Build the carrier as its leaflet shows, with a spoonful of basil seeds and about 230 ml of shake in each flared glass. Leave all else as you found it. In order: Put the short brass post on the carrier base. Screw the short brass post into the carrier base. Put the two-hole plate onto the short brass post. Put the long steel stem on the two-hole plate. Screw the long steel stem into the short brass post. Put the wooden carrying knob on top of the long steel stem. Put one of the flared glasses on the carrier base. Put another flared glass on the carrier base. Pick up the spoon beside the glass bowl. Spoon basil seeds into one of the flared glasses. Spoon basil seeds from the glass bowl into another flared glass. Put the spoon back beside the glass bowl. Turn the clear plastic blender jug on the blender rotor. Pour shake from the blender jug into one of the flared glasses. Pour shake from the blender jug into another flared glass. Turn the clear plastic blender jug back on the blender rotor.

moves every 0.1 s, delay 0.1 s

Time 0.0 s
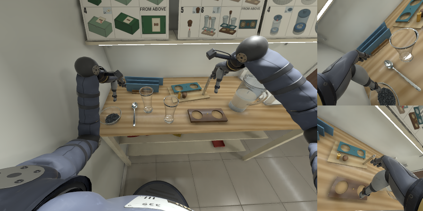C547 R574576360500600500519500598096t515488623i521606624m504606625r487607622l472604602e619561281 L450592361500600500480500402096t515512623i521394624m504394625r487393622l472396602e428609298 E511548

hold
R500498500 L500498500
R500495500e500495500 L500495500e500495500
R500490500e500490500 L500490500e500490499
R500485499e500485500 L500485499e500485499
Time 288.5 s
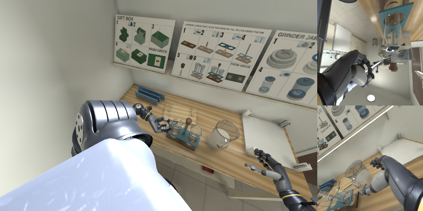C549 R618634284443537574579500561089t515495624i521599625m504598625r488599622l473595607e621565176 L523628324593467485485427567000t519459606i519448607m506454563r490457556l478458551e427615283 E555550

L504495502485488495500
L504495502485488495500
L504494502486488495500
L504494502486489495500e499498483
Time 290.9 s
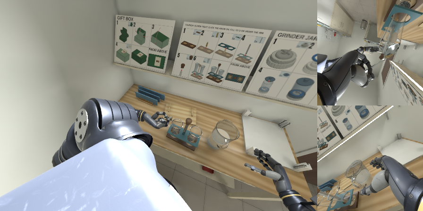C549 R618635284443537574579500561089t515495624i521599625m504598625r488599622l473595607e621565176 L515623335594473520467443575000t519459606i519448607m506454563r490457556l478458551e416605280 E555550

L478516513512506513500
L477516513512507513500
L476516514512507513500
L476516514512507513500
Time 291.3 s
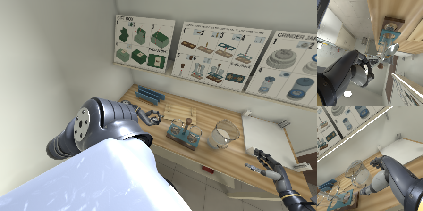C549 R618635284443537574579500561089t515495624i521599625m504598625r488599622l473595607e621565176 L506629339599487508485427567000t519459606i519448607m506454563r490457556l478458551e411598288 E555550

L476516514512506514500
L476516513512506514500
L478515513512506513500
L479514512511506512500
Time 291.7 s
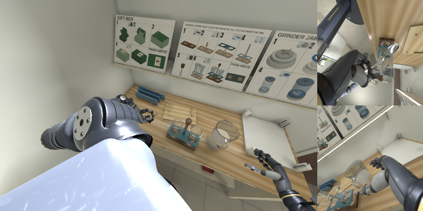C549 R618635284443537574579500561089t515495624i521599625m504598625r488599622l473595607e621565176 L496637345600506498506416553000t519459606i519448607m506454563r490457556l478458551e407592294 E555550

L478515513511506513500e500498505
L477516513512507514500e501502503
L477516513512507513500e500500503
L477515513512507513500e502502501
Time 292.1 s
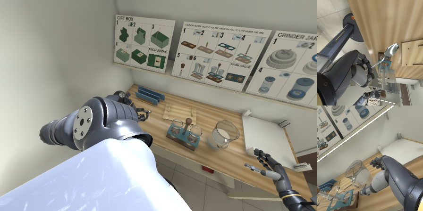C549 R618635284443537574579500561089t515495624i521599625m504598625r488599622l473595607e621565176 L486644350596526491528411536000t519459606i519448607m506454563r490457556l478458551e407590296 E555550

L478515512512506513500e501501500
L480515511512506513500e499498502
L479515512512506513500e501503499
L478516513512506513500e502504498
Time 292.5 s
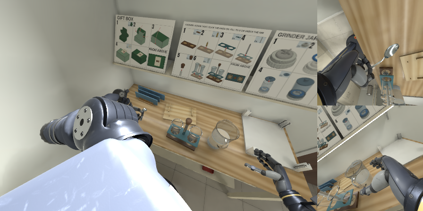C549 R618635284443537574579500561089t515495624i521599625m504598625r488599622l473595607e621565176 L476652355588546488547414517000t519459606i519448607m506454563r490457556l478458551e408591296 E555550

L478516512512506514500e500499500
L478516512512506514500e498496501
L479515511512506513500e500501498
L480515511511506512500e503507494
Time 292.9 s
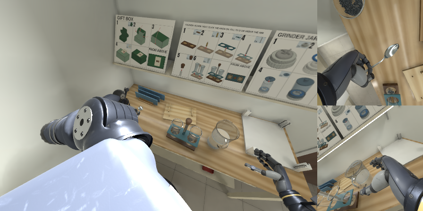C549 R618635284443537574579500561089t515495624i521599625m504598625r488599622l473595607e621565176 L464661361574566490566425495000t519459606i519448607m506454563r490457556l478458551e407591295 E555550

L480515511512506512500e503506495
L479516511512506513500
L478517511512506514500
L478517512512506514500
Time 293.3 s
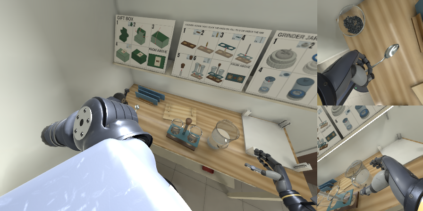C549 R618635284443537574579500561089t515495624i521599625m504598625r488599622l473595607e621565176 L456667366562578495576439478000t519459606i519448607m506454563r490457556l478458551e408592294 E555550

L480518510512506512500
L482519509510505511500
L487519506508504509500
L491519504506503506500
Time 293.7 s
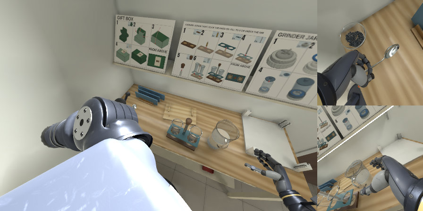C549 R618635284443537574579500561089t515495624i521599625m504598625r488599622l473595607e621565176 L447676371547588503583457463000t519459606i519448607m506454563r490457556l478458551e409594293 E555550

L495521502
L498521501501500501500e507509503
L499520500e506508503
L500517500e506508502
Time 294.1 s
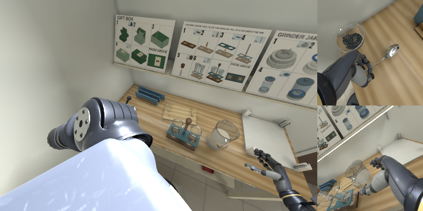C549 R618635284443537574579500561089t515495624i521599625m504598625r488599622l473595607e621565176 L445685372544590506583462460000t519459606i519448607m506454563r490457556l478458551e412598294 E555550

L500513500e506506501
L500509500
L500506499
L500503499
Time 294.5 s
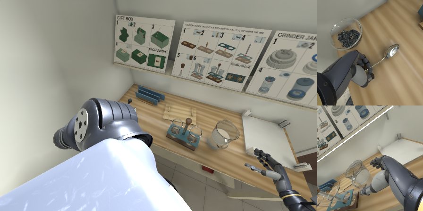C549 R618635284443537574579500561089t515495624i521599625m504598625r488599622l473595607e621565176 L445690372543590506584462460000t519459606i519448607m506454563r490457556l478458551e414600294 E555550

hold
L500502500
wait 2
Lt501490495i502511492
Lt500501500i500501500
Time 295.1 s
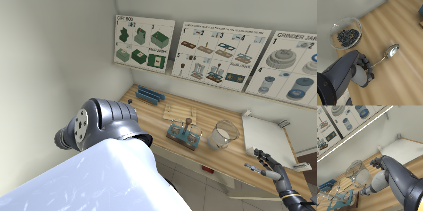C549 R618635284443537574579500561089t515495624i521599625m504598625r488599622l473595607e621566176 L445690372543590506584463460000t519459606i520448607m506454563r490457556l478458551e414601294 E555550

Lt500502500i500499500
Lt500502500i499497500
Lt500502499i499495500
Lt500507500i499489501m500500502r500501502l500501501
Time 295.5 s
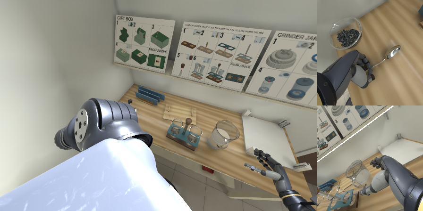C549 R618635284443537574579500561089t515495624i521599625m504598625r488599622l473595607e621566176 L445690372543590506584463460000t518463606i519447606m506454563r490457556l478458551e414601294 E555550

Lt499512500i498484502m500502506r500502505l501502505
Lt499512500i498482502m500501504r500501504l500501503
Lt499505500i497484502m500501508r500503504l501502506
Lt500499500i498486503r500502504
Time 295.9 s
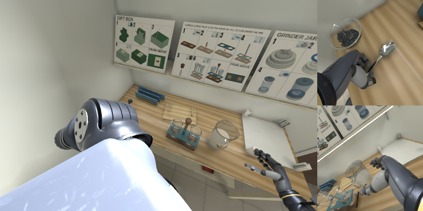C549 R618635284443536574579500561089t515495624i521599625m504598625r488599622l473595607e621566177 L445690373543590507584463460015t517475606i518435605m506456568r490459561l478460555e414601295 E555550

R499500502 L497504499i498489503m500500505
Lt500499500m500500503l500500502
Li498492503r500500502
Li498493504
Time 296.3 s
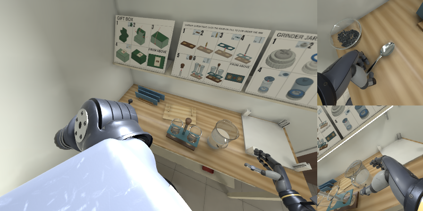C549 R618635284443536574579500561089t515495624i521599625m504598625r488599622l473595607e621566177 L445689373543590507584464459014t517473606i517431607m506456574r490461565l478461559e413601295 E555550

hold
L497504499i498494504r500499501
L497503498i498495503
L499499498
L501494498i499497501
L506486498i499499500
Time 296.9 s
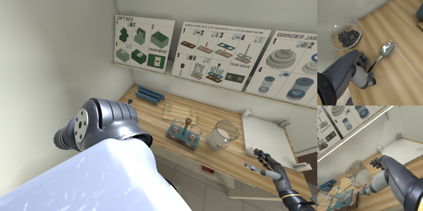C549 R618635284443537574579500561089t515495624i521599625m504598625r488599622l473595607e621566176 L445689372543590506584463460016t517473606i516427610m506456574r490460566l478461559e413600294 E555550

L511477498i501505498
L512475497i501506498
R501500499 L511478498i501505498e494492501
L508484499
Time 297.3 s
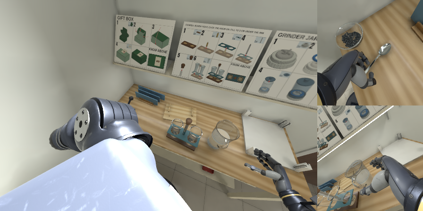C549 R618635284443537574579500561089t515495624i521599625m504598625r488599622l473595607e621565176 L450680371543590506584462460014t517473606i517432608m506456574r490460566l478461559e411597293 E555550

L505490500
L503495500
hold
hold
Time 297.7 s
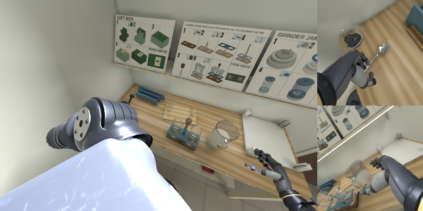C549 R618635284443537574579500561089t515495624i521599625m504598625r488599622l473595607e621565176 L452676370543590506584462460013t517473606i517433608m506456574r490460566l478461559e410596293 E555550

hold
Lt500501502i500498502m500500501
Lt500512511i499484507m500498508r500501505l501500502
Lt500533515i500461507m498475534r498491529l501500517
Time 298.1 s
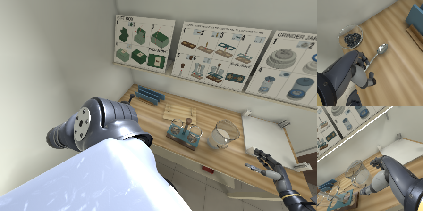C549 R618635284443537574579500561089t515495624i521599625m504598625r488599622l473595607e621565176 L452676370543590506584462460017t517475610i517429611m506456576r490460567l479461560e410596293 E555550

Lt498553505i503449501m497435539r496456548l497481540
Lt496549492i505458494m498420524r496421536l492439539
Lt495533485i504475491m500440502r495421511l489419511
Lt499514490i502488494r502454494l493433485
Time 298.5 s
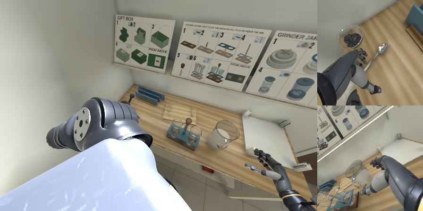C549 R618635284443537574579500561089t515495624i521599625m504598625r488599622l473595607e621565176 L452676370543590506584462460096t515528615i520378612m503388616r486404616l473426606e410596293 E555550

Lt501504496m500489495r502483493l498468479
Lt502502498i500498499r503492495l500490490
L503498500m500496498l501497496
L507495501500501501500
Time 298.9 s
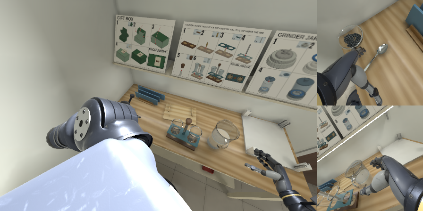C549 R618635284443537574579500561089t515495624i521599625m504598625r488599622l473595607e621565176 L452676370543590506584462460096t515536607i521370607m504370609r487372606l469376584e410596293 E555550

L514491502t500500499r500498499
L522487503500502502500
L531482504500503503500
L540477506500503503500e511503526
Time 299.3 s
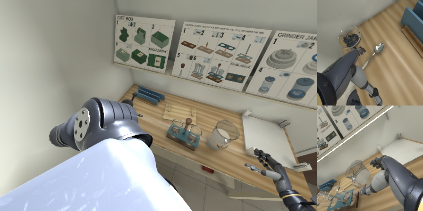C549 R618635284443537574579500561089t515495624i521599625m504598625r488599622l473595607e621565176 L459671371541591505584464458096t515536606i521370607m504370608r488369604l470377586e413597298 E555550

L545473507500503503500e514503533
L547472507500504504500e519504535
L547472507500504504500e523505536
L547472508500504504500e527504538
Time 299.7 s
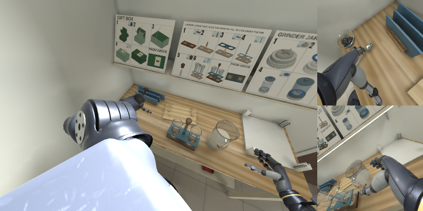C549 R618635284443537574579500561089t515495624i521599625m504598625r488599622l473595607e621565176 L478660374536593504583469454096t515536606i521370607m504370608r488369604l470378586e420599313 E555550

L546474506500505504500l499497497e529504536
L544476503500505503500e531503531
L545479498500505503500e533505527
L547481494501506503500
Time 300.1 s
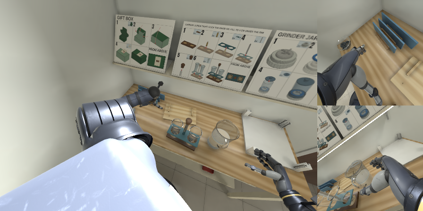C549 R618635284443537574579500561089t515495624i521599625m504598625r488599622l473595607e621565176 L498649376531595502582474448096t515536606i521370607m504370608r488369604l469375584e434601327 E555550

L550482490501507503500
L551485486500508502500
L552486485500508502500
L553487484501509502500e544496522
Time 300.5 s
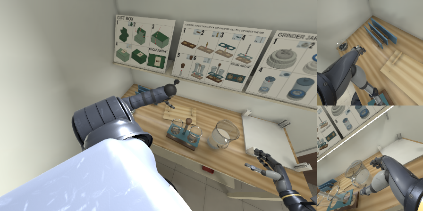C549 R618635284443537574579500561089t515495624i521599625m504598625r488599622l473595607e621565176 L519642372526596500577479440096t515536606i521370607m504370608r488369604l469375583e453606334 E555550

L551487484501509502500e539476534
L546487485501508503500e538468534
L545488486500507502500e542469528
L548487485500507502500e546472522
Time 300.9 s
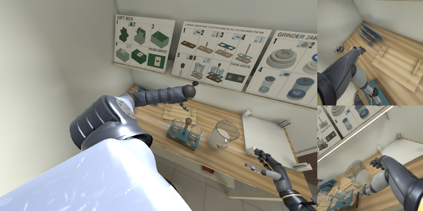C549 R618635284443537574579500561089t515495624i521599625m504598625r488599622l473595607e621565176 L540636365522598499570484430096t515536606i521370607m504370608r488369604l469375583e471595348 E555550

L550487483500508503500e551474515
L551487481500508503500e553476508
L548489480501506503500e552478502
L544492478501504503500e550480497
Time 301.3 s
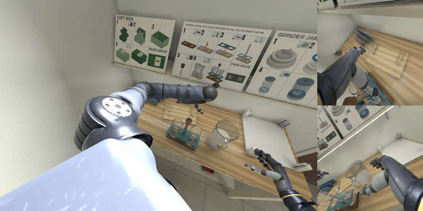C549 R618635284443537574579500561089t515495624i521599625m504598625r488599622l473595607e621565176 L562631358517599498563487423096t515536606i521370607m504370608r488369604l469375583e494584352 E555550

L542496474500502503500e550481492
L542499469500500504500e553483485
L543500466501499505500e554482479
L543500464501499505500e554485472
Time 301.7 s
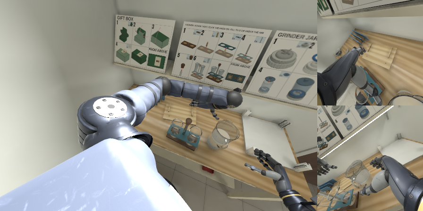C549 R618635284443537574579500561089t515495624i521599625m504598625r488599622l473595607e621565176 L580630346511599498562492422096t515536606i521370607m504370608r488369604l469375583e517576345 E555550

L542500464500499505500e551489465
L541501465500499505500e548488460
L536501469501499504500e542485460
L529501476501499502500
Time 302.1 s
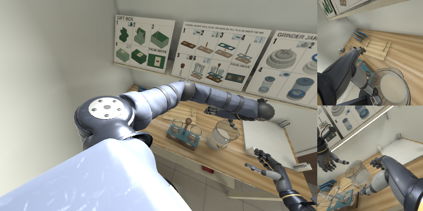C549 R618635284443537574579500561089t515495624i521599625m504598625r488599622l473595607e621565176 L598630331503600499564498423096t515536606i521370607m504370608r488369604l469375583e538571329 E555550

L521500483500499502500
L513500489
L506500494
L502500498
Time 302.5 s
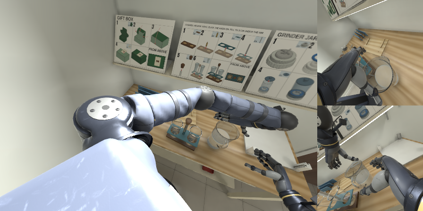C549 R618635284443537574579500561089t515495624i521599625m504598625r488599622l473595607e621565176 L606630325500600500565500424096t515536606i521370607m504370608r488369604l469375583e545570320 E555550

hold
hold
hold
hold
L499505500
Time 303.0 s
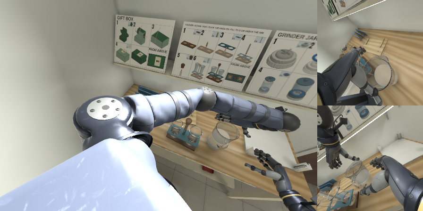C549 R618635284443537574579500561089t515495624i521599625m504598625r488599622l473595607e621565176 L606630324500600500564500424096t515536606i521370607m504370608r488369604l469375583e545570319 E555550

L499511500
L499517500
L500521500
L500520500
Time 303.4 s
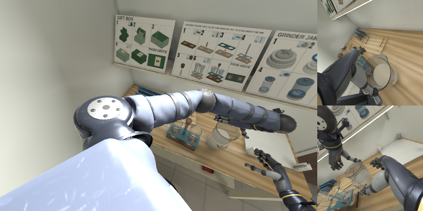C549 R618635284443537574579500561089t515495624i521599625m504598625r488599622l473595607e621565176 L606636324500600499564500424096t515536606i521370607m504370608r488369604l469375583e546573317 E555550

L500517499
L499512500
L500507500
L500503500
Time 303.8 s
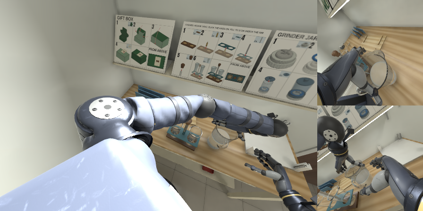C549 R618635284443537574579500561089t515495624i521599625m504598625r488599622l473595607e621565176 L606642324500600500565500424096t515536606i521370607m504370608r488369604l469375583e546576315 E555550

hold
Lt500496504i500505504m500504504r500505504l501503504
Lt500495506i500506505m500505505r500506505l501504505
Lt500496505
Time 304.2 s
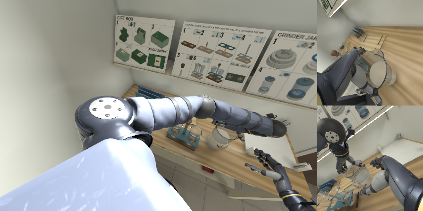C549 R618635284443537574579500561089t515495624i521599625m504598625r488599622l473595607e621565176 L606643324500600500564499424096t515534608i521374610m504373611r488373607l470377586e546576315 E555550

Lt500496504i500505504m500505504r500505504l501504505
L499501501t500496503i500505504m500505504r500505504l501504505
Lt500496503i500505504m500505504r500505504l501505505
Lt500495503i500505504m500505504r500505504l501505505
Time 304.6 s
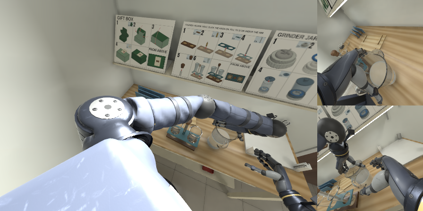C549 R618635284443537574579500561089t515495624i521599625m504598625r488599622l473595607e621565176 L606643324500600499565499424096t516531612i521380615m504379616r488379612l471383592e546576315 E555550

Lt499500500i500505504m500505504r500505504l501504504
Lt499502498i501500500m500505504r500505504l500505504
Li500500499m500506503r500506504l500505504
L500501499500500500500m500506503r500506504l500505503
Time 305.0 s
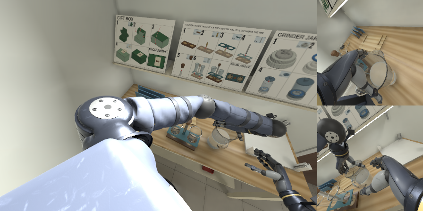C549 R618635284443537574579500561089t515495624i521599625m504598625r488599622l473595607e621565176 L606643324500600500565500424096t515532611i521380616m504385621r488385617l472389597e546576315 E555550

Lm500506503r500507503l500505503
Lt500494504i500504502m500501500r500502501l500501501
Lt500481510i500511505m500505500
Lt501468514i500518507m500510501r500501500
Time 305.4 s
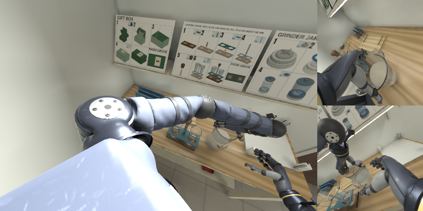C549 R618635284443537574579500561089t515495624i521599625m504598625r488599622l473595607e621565176 L606643324500600500565500424096t516526615i521383617m504387621r488388619l472391599e546576315 E555550

Lt501466511i499520506m500513502r500505501
Lt501468509i499524508m500518504r500509503l500502501
Lt501465508i499524508m501519504r500508502l500504503
hold
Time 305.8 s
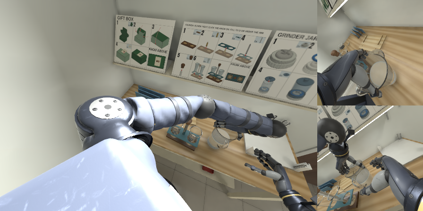C549 R618635284443537574579500561089t515495624i521599625m504598625r488599622l473595607e621565176 L606642324500600500564500424096t517523617i521385618m503389623r487392620l472394601e546576315 E555550

Lt499466508
hold
Lt498468507i499524507
L501501501499501500500
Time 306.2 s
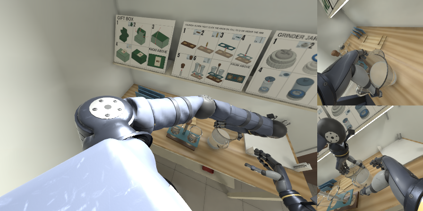C549 R618635284443537574579500561089t515495624i521599625m504598625r488599622l473595607e621565176 L606642324500600501564500423096t517522618i521385618m503388623r487392620l472395602e546576315 E555550

L501501501499503500500
L501500501500506500500t496469507m502519503
L501500501500509500500
L500500500499513500500t494471506i500526507r502506502
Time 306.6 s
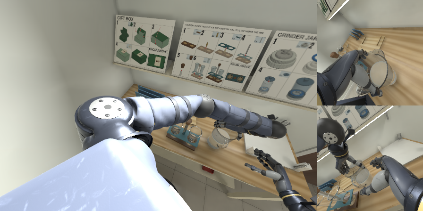C549 R618635284443537574579500561089t515495624i521599625m504598625r488599622l473595607e621565176 L606642324500600500558500418096t517521618i521384618m503388623r487392620l472395602e545576317 E555550

L500500499499516500500e493496515
L500500499500518500500
L500500499500519500500t493472506m502520502r501508502
L500500500500518500500
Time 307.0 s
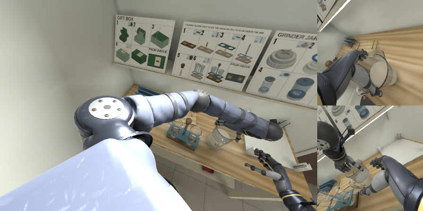C549 R618635284443537574579500561089t515495624i521599625m504598625r488599622l473595607e621565176 L606642324500600500532500405096t517522618i522385618m504388623r488392620l472395602e541575324 E555550

L500500500499517500500
L500500500499517500500t492473506i499525508
L500500499500518500500
L500500499500519500500e492492514
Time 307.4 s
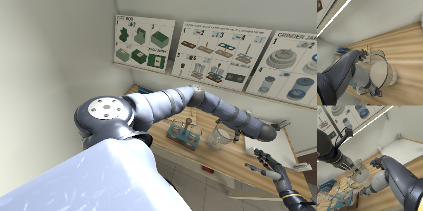C549 R618635284443537574579500561089t515495624i521599625m504598625r488599622l473595607e621565176 L606642324500600501510500401096t516522618i522384618m504388623r488392620l472395602e538573329 E555550

L500500499499519500500
L500500499499518501500i499527507r502509503
L500500499500517501500
L500500499500517500500
